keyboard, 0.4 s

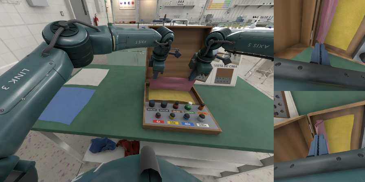R 298 271 430, 2 97 25, -8 25 -96, 2. L 103 269 449, 1 97 26, -10 26 -96, 2. Base. Head 6 40. Camera 1181, 0 64 77, 100 0 0

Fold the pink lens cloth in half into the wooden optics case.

R> a1 f7 s7 x2 L> a1 f7 s7 x2
